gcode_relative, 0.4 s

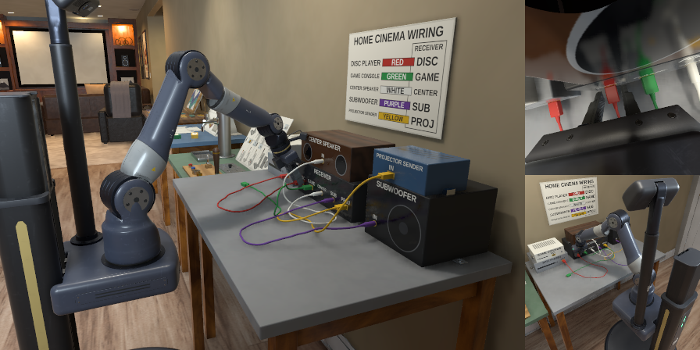R 625 139 50, 46 -1 -89, -1 -100 1, 33. Base. Camera 31 -1000 420, 36 89 -26, 93 -38 -1

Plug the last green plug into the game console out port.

G91 G1 X-3.2 Y0.1 Z4.6 A0.2 B0.0 C0.0 S32.9
M100 (base) -0.4 0.0 0.0
